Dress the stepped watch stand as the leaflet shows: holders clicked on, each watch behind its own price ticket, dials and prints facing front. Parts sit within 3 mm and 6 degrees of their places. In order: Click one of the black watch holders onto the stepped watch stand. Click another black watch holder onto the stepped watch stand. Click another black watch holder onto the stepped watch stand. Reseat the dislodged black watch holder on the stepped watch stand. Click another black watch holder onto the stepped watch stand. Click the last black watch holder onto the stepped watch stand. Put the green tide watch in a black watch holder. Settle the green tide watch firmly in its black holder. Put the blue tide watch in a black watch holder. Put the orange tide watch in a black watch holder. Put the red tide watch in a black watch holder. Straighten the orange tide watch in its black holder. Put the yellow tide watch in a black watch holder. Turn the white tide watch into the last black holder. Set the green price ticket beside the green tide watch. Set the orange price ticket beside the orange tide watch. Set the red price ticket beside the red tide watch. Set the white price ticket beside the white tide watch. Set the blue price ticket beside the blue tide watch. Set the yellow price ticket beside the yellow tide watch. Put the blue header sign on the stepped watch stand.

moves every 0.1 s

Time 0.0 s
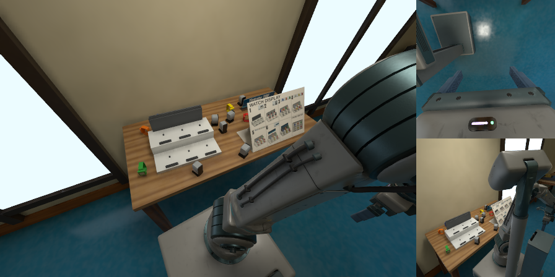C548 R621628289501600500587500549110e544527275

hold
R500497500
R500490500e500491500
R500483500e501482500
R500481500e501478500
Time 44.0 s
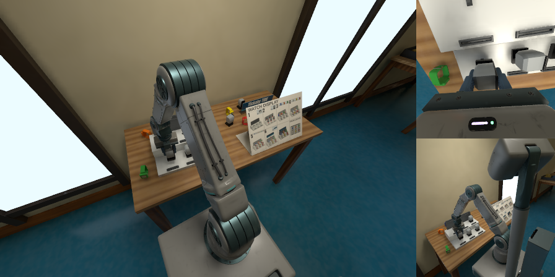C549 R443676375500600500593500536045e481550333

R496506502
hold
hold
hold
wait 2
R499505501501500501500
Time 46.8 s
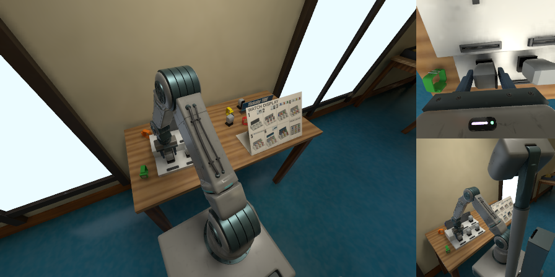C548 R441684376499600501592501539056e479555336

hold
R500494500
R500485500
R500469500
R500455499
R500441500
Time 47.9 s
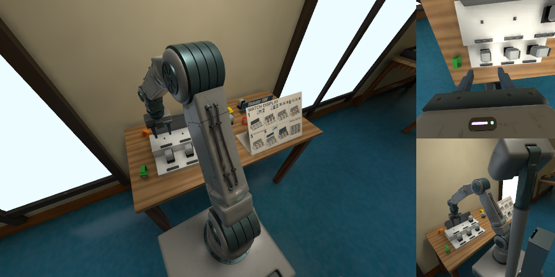C548 R441638376499600501592501539056e492536317

R500463500
R500478500
R500491501
hold
hold
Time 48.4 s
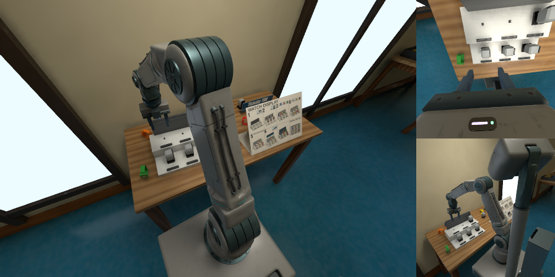C548 R441627376499600501592501539056e494534313

hold
B497500496
B487500486
B472501470
R503499498 B457502454
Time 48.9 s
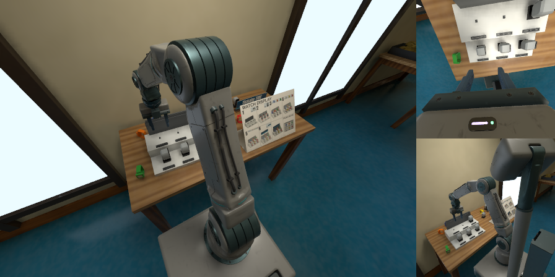C549 R441627376500600500592500539056e492534314

B446503442
R502499500 B438504436
R501499500500501500500 B435504432
B437504434
R500500500 B443503440
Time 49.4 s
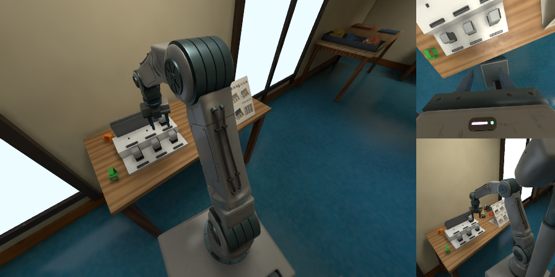C548 R442627376499600501593500538056e491534316

B452502450
R498501501 B464501464
R498500500 B479501479
B494500491
R498501501500499500500 B505500491
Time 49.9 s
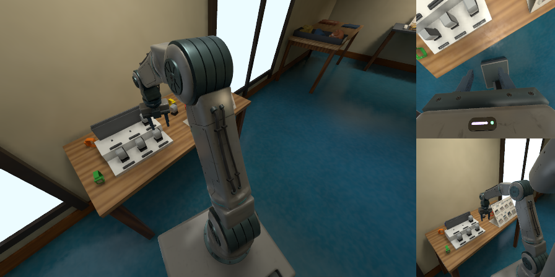C548 R441627376499600501592501538056e494534313

B513500480
R501501501500500500500 B519500465
B526499452
B531499442
B536498433
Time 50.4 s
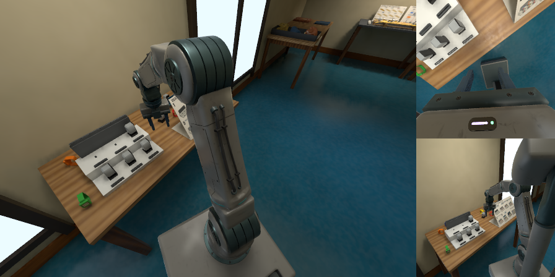C548 R442627376499600501592500538056e494534311

R501500501 B540498427
B543497420
B545497417
B546496414
R501499500 B547496415
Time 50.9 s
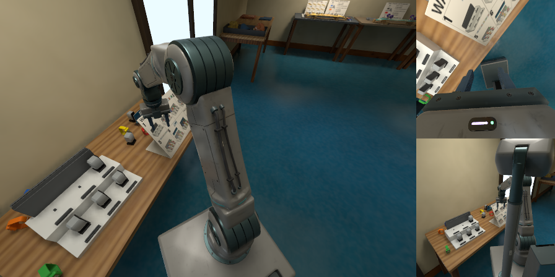C548 R442627376499600501592500538056e494534311

B546496416
B544496422
B541497427
B537497436
B531498445
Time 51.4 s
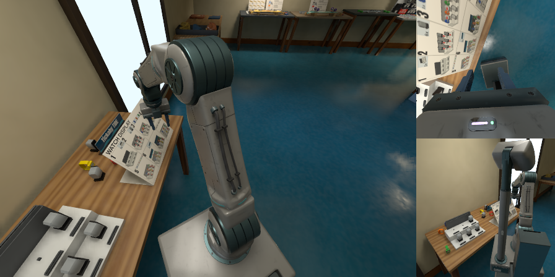C549 R442627376499600501592501538056e494534313

R500500499 B526498454
B520499466
R499500499 B513499477
R499500499 B506499490
B503499501
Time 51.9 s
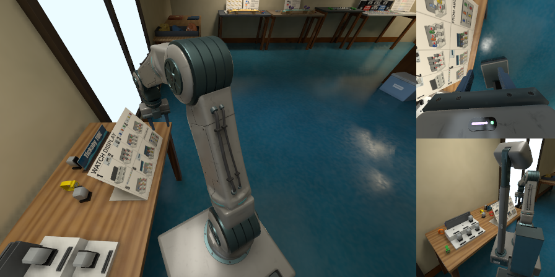C548 R441627376499600501592501538056e494534313

R500499498 B503499511
B506499521
R499500500 B509499531
B513500541
R499500500 B515500550
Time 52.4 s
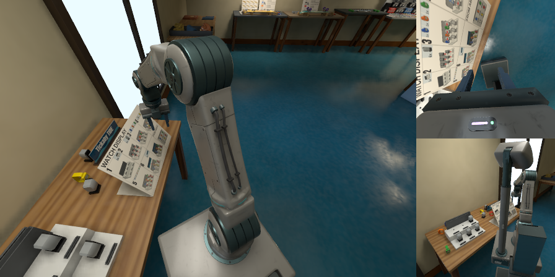C548 R441627376499600501592501538056e495534313

B518500558
R499500500 B520500565
B523501573
R499500500 B524501581
R499500499 B526502587
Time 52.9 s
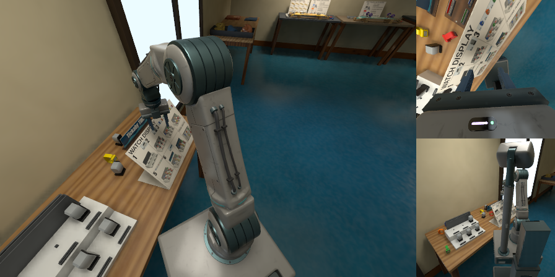C549 R441627376499600501592501538056e496534313

B527502590
B528502593
B528502594
B528503595
B528503595
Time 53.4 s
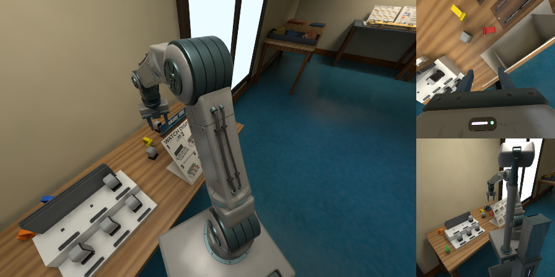C548 R441627375499600501592501538056e494534313

B528503592
B527503587
B526503583
B525502578
B523502571
